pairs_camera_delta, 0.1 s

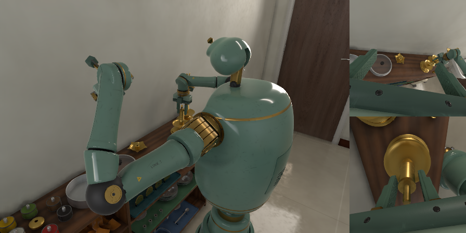R 46 -28 1543, -2 89 46, 89 22 -40, 39. L -215 -95 836, -27 3 96, 81 -54 24, 110. Base. Camera 1621, 2 -89 -45

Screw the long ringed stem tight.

R: position x=+0 y=-1 z=+0 rotation rx=+0.5 ry=-25.4 rz=-13.0 | L: position x=+0 y=+0 z=+0 | base forward=+0 left=+0 turn_left=+0.0
